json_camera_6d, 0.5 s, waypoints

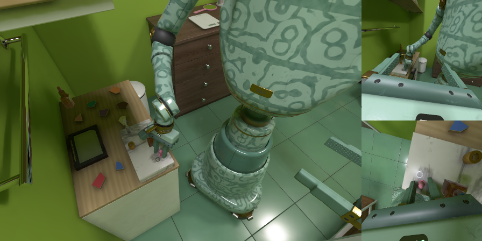R -78 122 702, -15 79 59, -84 -42 35, 30. L 248 69 323, -61 -56 56, 79 -40 47, 110. Base. Camera 676, -1 -63 -77
{"right": {"position": [-0.078, 0.122, 0.702], "rotation": [-0.528, 0.443, -0.724, -0.837, -0.417, 0.355], "gripper": 0.030}, "left": {"position": [0.248, 0.069, 0.323], "rotation": [0.042, -0.728, -0.685, 0.790, -0.395, 0.469], "gripper": 0.110}, "base": [0.000, 0.000, 0.000]}

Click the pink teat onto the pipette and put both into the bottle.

{"right": {"position": [-0.078, 0.123, 0.703], "rotation": [-0.528, 0.442, -0.726, -0.837, -0.416, 0.355], "gripper": 0.014}, "left": {"position": [0.249, 0.069, 0.323], "rotation": [0.043, -0.728, -0.685, 0.790, -0.395, 0.469], "gripper": 0.110}, "base": [0.000, 0.000, 0.000]}
